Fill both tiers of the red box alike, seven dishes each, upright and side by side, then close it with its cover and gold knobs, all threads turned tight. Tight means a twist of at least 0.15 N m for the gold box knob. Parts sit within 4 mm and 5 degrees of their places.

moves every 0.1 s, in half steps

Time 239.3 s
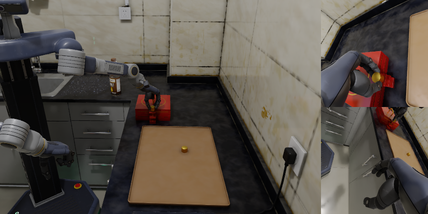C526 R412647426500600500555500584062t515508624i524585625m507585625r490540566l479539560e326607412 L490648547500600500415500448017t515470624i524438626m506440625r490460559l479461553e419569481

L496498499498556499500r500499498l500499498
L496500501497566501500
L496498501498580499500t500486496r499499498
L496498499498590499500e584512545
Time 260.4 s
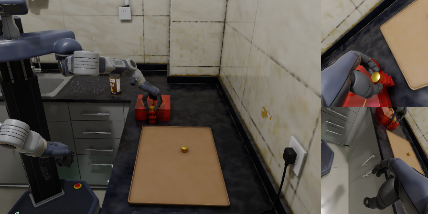C526 R412648426500600500555500584062t515508624i524585625m507585625r490540566l479539560e326607412 L490648546500600499401500486028t515475624i523432626m506432626r490458557l478459552e431572485

L499500502502426501500r500501504l501501504
L500500500502434501500l501501506
L501498498502442501500r500502503
L503498499502444501500r500502504l500501504e468538476
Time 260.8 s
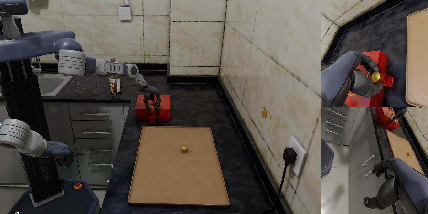C526 R412647426500600500555500584062t515508624i524585625m507585625r490540566l479539560e326607412 L490648546500600499419499442027t515474625i523432626m506432625r490460562l479461558e419570480

L502498501500444500500l500500502e473592468
L499500502500436500500r500500502e480634472
L499500502500424500500r500499501e495656490
L500500500500416500500r500499501e518634510
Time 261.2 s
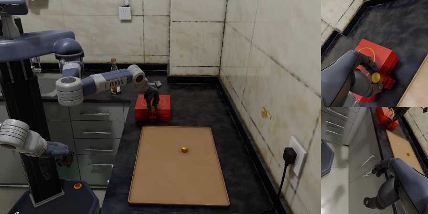C526 R412647426500600500555500584062t515508624i524585625m507585625r490540566l479539560e326607412 L490648546500600500458500409027t515474625i523432626m506432625r490460565l478461559e415596475

L499500502500404500500r500499501
L499502502498394499500
L499500502498402499500e578498533
L499498502497420501500e567472527
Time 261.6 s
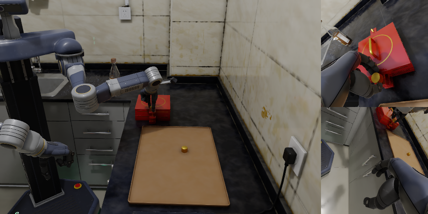C526 R412648426500600500555500584062t515508624i524585625m507585625r490540566l479539560e326607412 L490648546500600501528501404027t515474625i523432626m506432625r490460566l478461559e427606481

L497498501497452501500
hold
hold
hold
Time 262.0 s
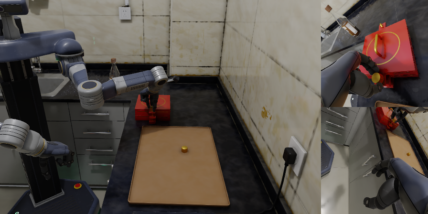C526 R412647426500600500555500584062t515508624i524585625m507585625r490540566l479539560e326608412 L490648546500600500541500409028t515474625i523432626m506432625r490460566l478461559e432603483

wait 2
L499500502500502500500t500494500i500506500m500505500
L499500502500504500500
L498500499500506500500t500499500i500506500m500505500
L497498501500510500500i500506499m500505500
